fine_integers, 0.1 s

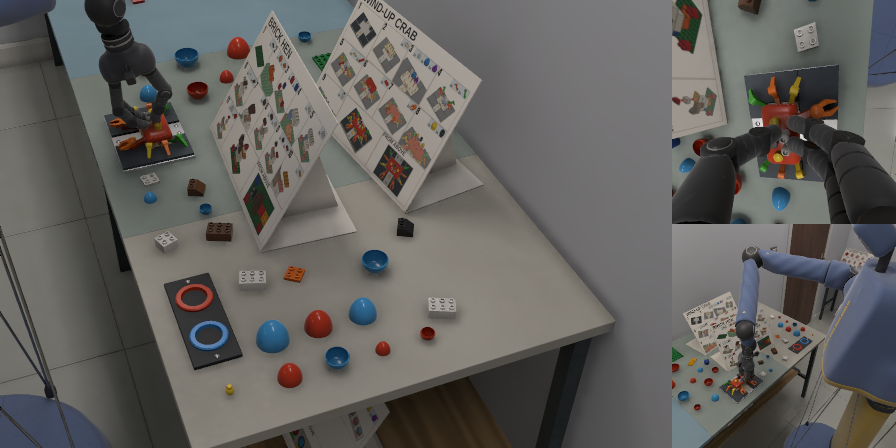R 575 36 871, 15 -11 -98, -81 55 -18, 6, tips 0 -15 176, 15 13 178, -15 15 178. Base. Camera -354 -1361 1999, 55 51 -66, 68 -73 1
57476,3572,87121,-14307,26937,-2562,613,0,-1475,17631,1517,1321,17783,-1517,1456,17797,0,0,0

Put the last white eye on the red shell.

57468,3575,87021,-14314,26941,-2529,546,0,-1476,17632,1517,1312,17787,-1517,1456,17796,6,1,2
